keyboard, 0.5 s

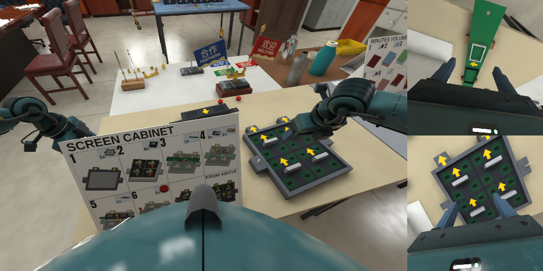R 310 387 341, 7 94 34, 99 -10 9, 80. L -365 445 324, 30 95 11, -35 0 94, 85. Base. Head 0 49. Camera 537, 0 75 66, 100 0 0

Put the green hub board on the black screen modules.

L> d3 f12 w1
